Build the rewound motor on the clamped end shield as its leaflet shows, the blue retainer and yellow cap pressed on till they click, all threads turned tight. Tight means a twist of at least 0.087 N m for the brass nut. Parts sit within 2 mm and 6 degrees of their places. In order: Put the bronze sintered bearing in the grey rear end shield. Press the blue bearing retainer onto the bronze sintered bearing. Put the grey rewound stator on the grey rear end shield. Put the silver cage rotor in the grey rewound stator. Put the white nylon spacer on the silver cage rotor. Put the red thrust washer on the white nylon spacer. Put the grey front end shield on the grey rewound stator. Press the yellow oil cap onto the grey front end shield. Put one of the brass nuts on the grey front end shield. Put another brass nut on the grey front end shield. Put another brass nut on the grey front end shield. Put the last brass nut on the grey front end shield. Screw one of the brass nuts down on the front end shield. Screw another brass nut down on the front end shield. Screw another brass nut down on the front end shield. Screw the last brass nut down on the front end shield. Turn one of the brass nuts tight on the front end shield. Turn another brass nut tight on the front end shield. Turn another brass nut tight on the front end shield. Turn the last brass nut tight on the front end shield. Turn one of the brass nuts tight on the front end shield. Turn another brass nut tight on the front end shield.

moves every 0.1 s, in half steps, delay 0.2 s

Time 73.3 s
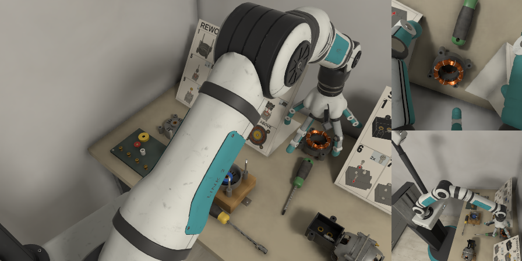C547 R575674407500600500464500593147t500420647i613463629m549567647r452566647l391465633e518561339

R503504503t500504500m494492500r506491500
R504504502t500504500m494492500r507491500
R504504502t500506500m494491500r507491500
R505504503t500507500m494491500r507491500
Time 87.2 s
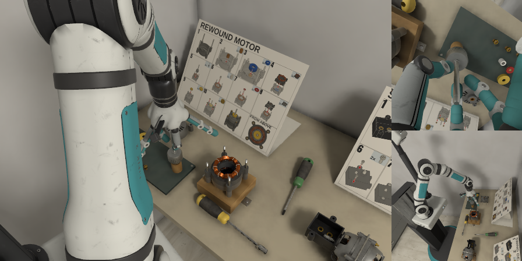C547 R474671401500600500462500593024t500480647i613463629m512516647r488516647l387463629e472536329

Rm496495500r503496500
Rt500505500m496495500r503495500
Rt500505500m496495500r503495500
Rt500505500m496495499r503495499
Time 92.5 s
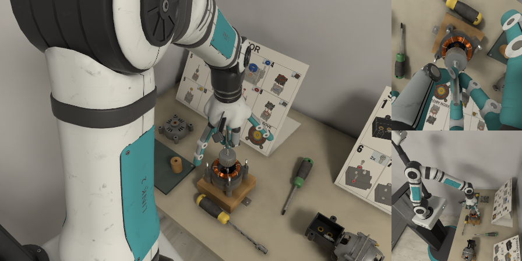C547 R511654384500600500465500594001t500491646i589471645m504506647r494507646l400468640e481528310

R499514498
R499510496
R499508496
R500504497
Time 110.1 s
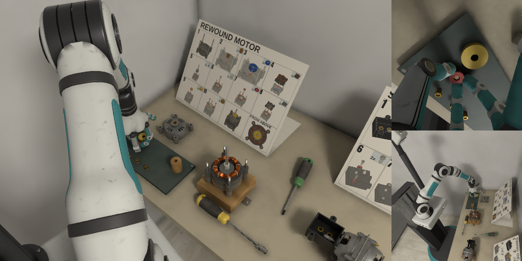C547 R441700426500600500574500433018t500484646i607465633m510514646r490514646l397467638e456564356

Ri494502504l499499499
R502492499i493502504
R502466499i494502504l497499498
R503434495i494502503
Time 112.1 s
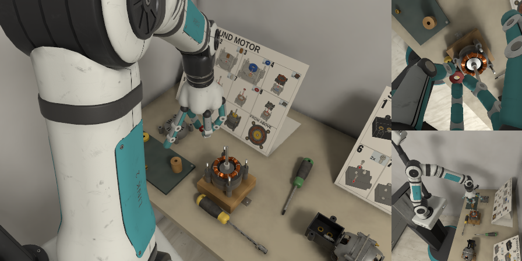C547 R499650391500600501576501436018t500484647i590471645m510514646r490514646l402468642e478528310

R523514484
R508504494
Rt500507496i499500500m498496498r501495498
hold
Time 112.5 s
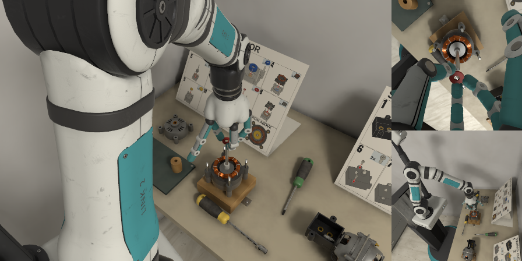C547 R511653384500600500577500436018t500484647i590471645m510514646r490514646l402468642e481528308

R499500498
R500512497
R500524497
R500524497
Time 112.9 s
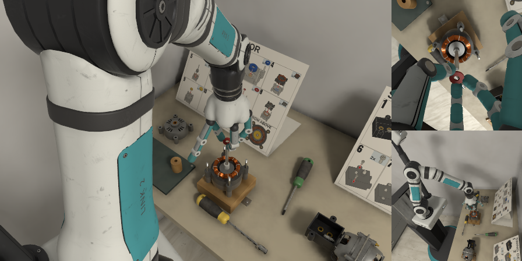C547 R511653384500600500577500436018t500484646i589471645m510514646r490514646l402468642e481528309

R500516497
R499512496
R499510496r503495497
hold
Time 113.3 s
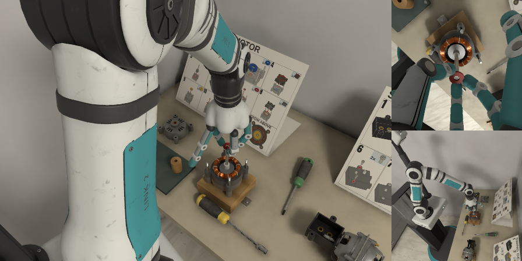C547 R511658384500600500577500436018t500484646i589471645m510514646r489514646l402468642e482529311

R500500497
hold
hold
R499516498
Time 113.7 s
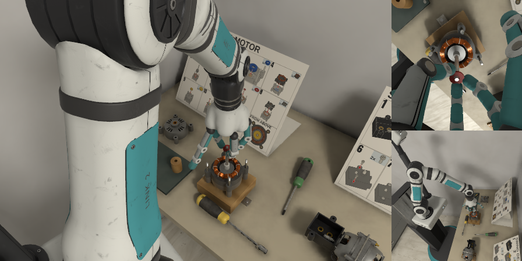C547 R511660384500600500577500436018t500484646i589471645m510514646r490514646l402468642e483529312

R499536498
R500546497
R500544497
R500542497
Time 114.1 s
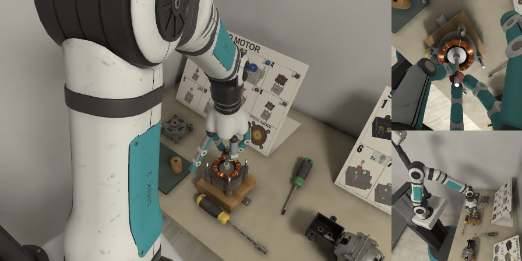C547 R511664384500600500577500436018t500484646i589471645m510514646r490514646l402468642e484531315

R500538497
R500526497
R499516496t500505498m498497499r502496499
Rt500502499m499499499r501499499l499500500
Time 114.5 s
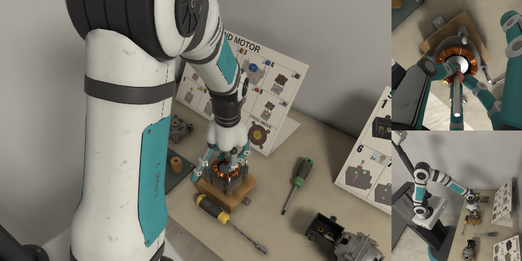C547 R511674384500600500577500436018t500484646i589471645m510514646r490514646l402468642e486534321

Rt500499500m500500499r500500499
R500500497m501500500r499501500
Rt500499500m501501500r499501500
Rr499501500l501500501
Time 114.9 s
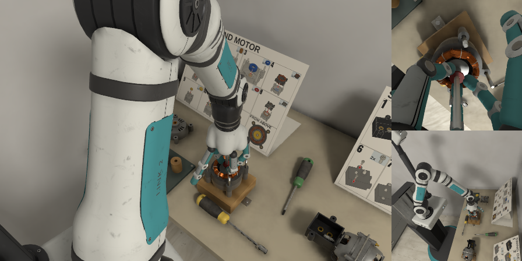C547 R511676384500600500577500436019t500483647i589471645m510515646r490515646l402469642e487535323

Rt500497500i502499499m502503500r498503500l500500501
Rt500496499r498502500l499500500
Rt500497499
Rt500499500
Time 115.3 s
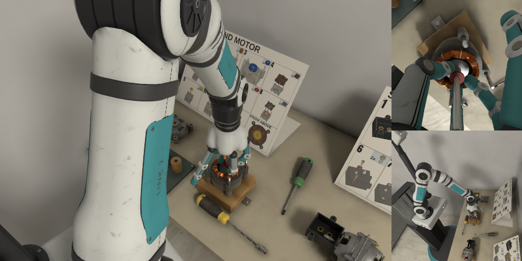C547 R511676384500600500577500436022t500481647i589471645m511516646r489516646l402468641e487535323

hold
Rr499502501
Rm501502501
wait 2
R500470497r498502501
R500438497m502502501
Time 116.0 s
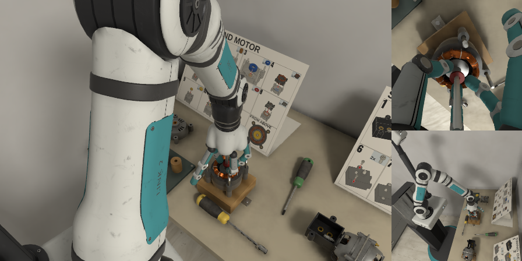C547 R511676384500600500577500436026t500478646i590471644m512517646r488517646l401468641e487535323

R499418498i509497495m501500500r499500500l494498496
R497414500t500499500i513496493l491497493
R494426505500498500500i513496492
R485446517498494501500t500498500i512496492m501501500r499501500l493497494
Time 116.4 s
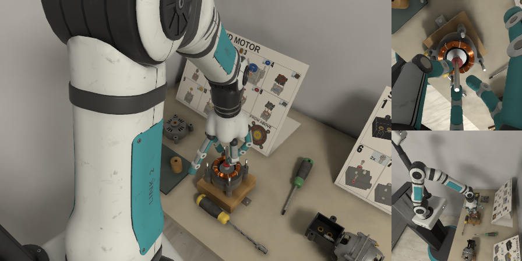C547 R511662384501600500577500436029t500478646i595469642m513518647r486518647l399467639e484531315

R468468547498490501500t500495500i510497492m503504500r497504500l494498494
R450486574500486500500t500492500m505507500r495507500l495498495
R438500589500482500500t500490500i504499496m506509500r494509500
R435508594501480502500t500489500m507509500r494510500
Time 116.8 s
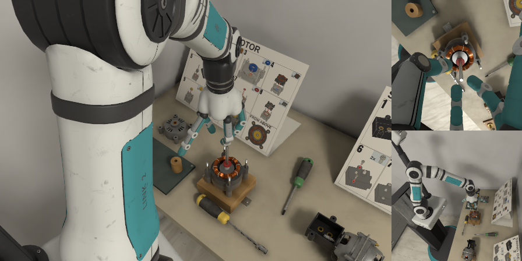C547 R506652392500600500581500441035t500474646i610464632m515520646r485520646l390464632e481529312

R433516596501478502500t500489500m507510500r494510500
R432524594501480502500t500489500m507510500r493509500
R435532591503480500500t500489500m507510500r493509500
R438542589503480500500t500489500m507509500r493509500
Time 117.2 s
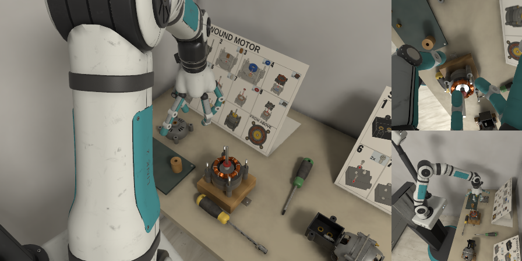C547 R491655413500600499589499454062t500461646i612464629m523531646r478532646l388464629e479535327

R442556584501482502500t500489500m507509500r493510500
R447570577501484502500
R455584562503486500500
R467592545503490500500m501502500
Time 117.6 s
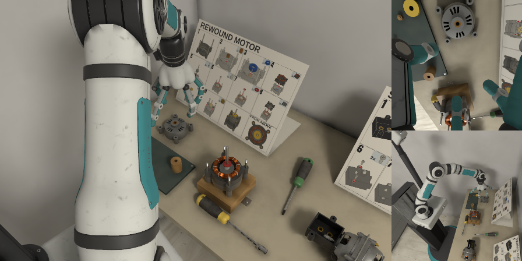C547 R478666434500600499595500467090t500447647i612464629m531542647r469543646l388464629e474548344

R482582525
R493564511503498500500
R498534501
hold
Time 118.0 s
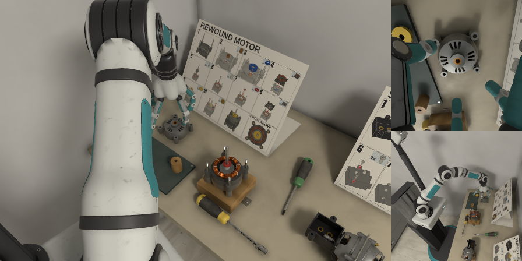C547 R471685443500600499596499473095t500445646i612464629m533545647r467545646l388464629e471564358

hold
hold
hold
R500518497
R500540497
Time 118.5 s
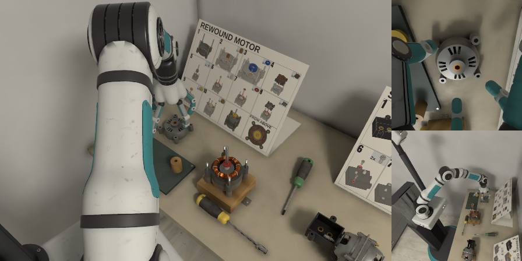C547 R471688443500600500596500474095t500445646i612464629m533545647r467545646l388464629e471566359

R502548499
R502544499
R500538497
R497526497
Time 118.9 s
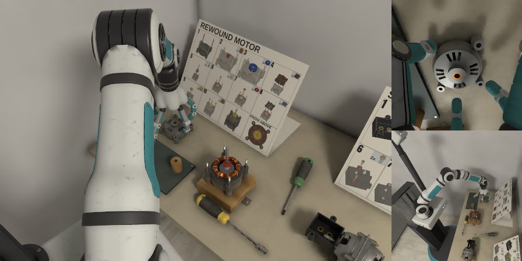C547 R472695443500600500596500474095t500445646i612464629m533545647r467545646l388464629e471571362

R497512497
R500502497
hold
Rt500502500m499499500r501499500
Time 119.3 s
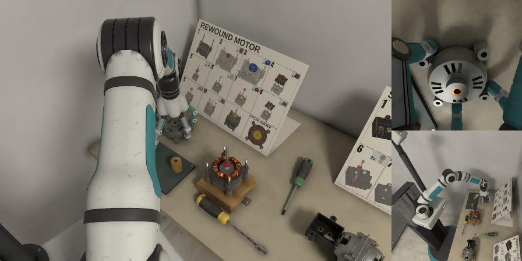C547 R471702443500600500596500474095t500445646i612464629m533545647r467545646l388464629e471575363

Rt500505500m497496500r503496500
Rt500505500
Rt500505500m497496500r503496500
Rt500505500m497496500r503496500
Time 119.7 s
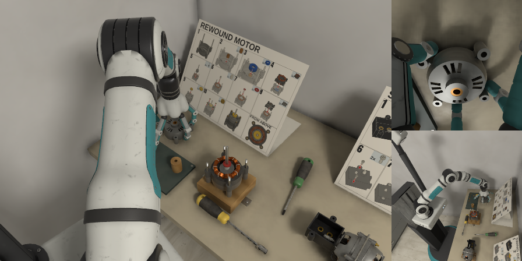C547 R472702443500600500596500474090t500448647i612464629m531543647r469543646l388464629e471575363

Rt500505500m497496500r503496500
Rt500499500m497496500r503496500
Rt500503500m498498500r501498500
Rt500510498i498501503m495493499r504494499l503501503
Rt500518495i495501504m492489497r508490497l505502505
Rt500518494i494502505m491487496r509488496l506502505
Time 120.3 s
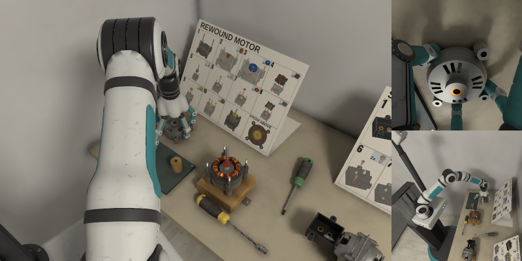C547 R472702443500600500596500474081t500451647i612464629m529539647r472539647l388464629e471575363

Rt500518495i494502505m490486496r510487496l506502505
Ri494502505l506502505
Ri494502505l506502505
Ri494502504l506502504
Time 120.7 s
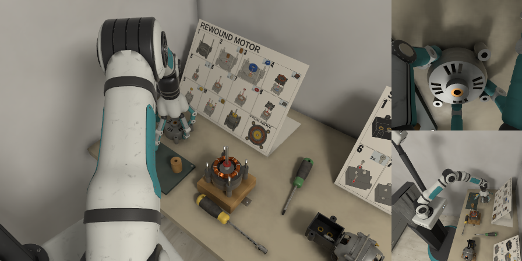C547 R472702443500600500596500474078t500453646i607465634m528539647r472538646l394466635e471575363

Ri494502504l506502504
Ri493502504
Ri493502504m491486496l505502503
R499496498i493502504
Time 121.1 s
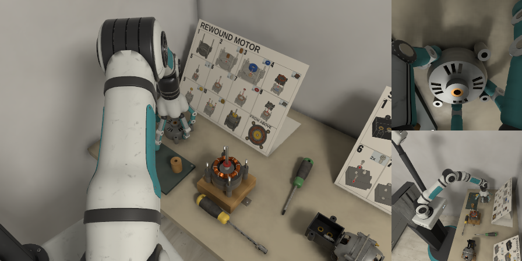C547 R472702443500600500596500474078t500453646i599468640m528539647r472538646l401468640e471575363

hold
Ri496501502l504501502
hold
hold
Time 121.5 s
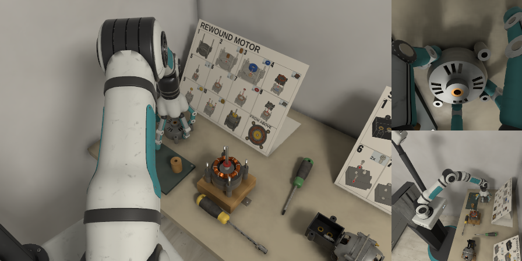C547 R471702443500600500596500474078t500453646i591470644m528539647r473538646l405469642e471575364

R502468496
R502438493l504501502
R506410488
R512396480
R520390468
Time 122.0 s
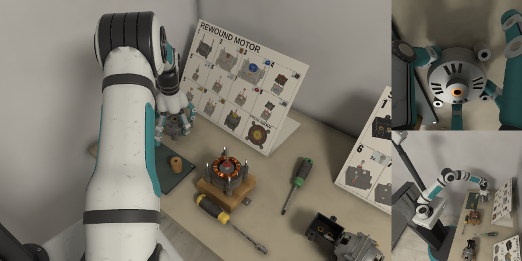C547 R472695443500600500596500474078t500453646i590471645m528539647r473539646l408470644e471570361

R530398455
R540408442
R545418432
R551430423
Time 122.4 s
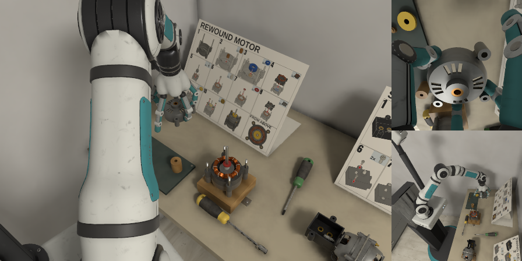C547 R476673436500600500597500474078t500453646i590471645m528539647r473539646l409471645e473554350

R554440417
R557452412
R560460409
R563470407500498500500
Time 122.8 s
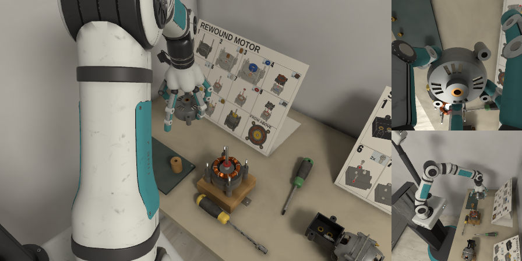C547 R487657420500600501597500474078t500453646i590471645m528539647r473539646l409471645e477540334

R563478407
R562488405
R559496411497500500500
R547508431
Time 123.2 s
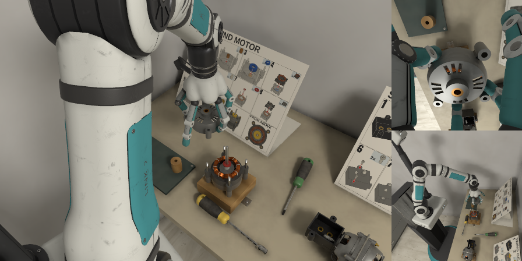C547 R500651400500600501597501475078t500453646i590471645m528539647r473539646l409471645e480531317

R530522455
R514536476
R505542491
R500526497
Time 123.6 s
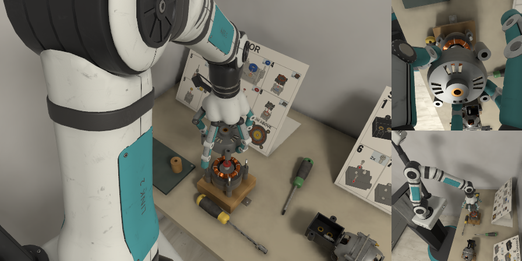C547 R510653385499600501597501475078t500453646i590471645m528539647r473539646l409471645e481528309

hold
hold
hold
R499508498
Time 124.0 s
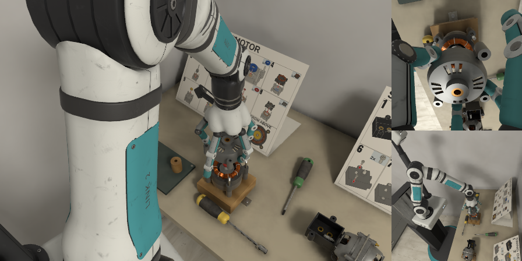C547 R511659384500600500597500475078t500453646i590471645m528539647r473539646l409471645e483529312

R499516498
R500518497
R500514497
hold
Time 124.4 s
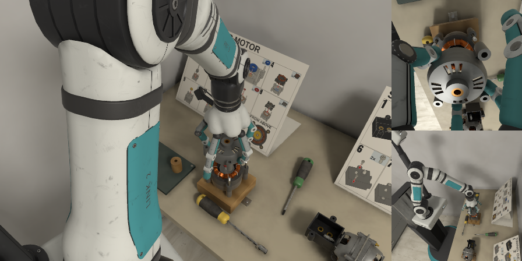C547 R510661384500600500597500475078t500453646i590471645m528539647r473539646l409471645e483530313

R499500496
hold
hold
R499514498
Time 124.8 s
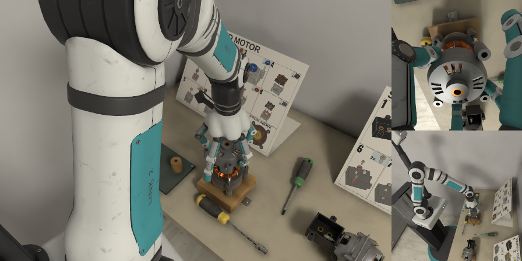C547 R510663384500600500597500475078t500453646i590471645m528539647r473539646l409471645e484531315

R499530498
R500528500500502500500
R500516497
R500512497502500499500
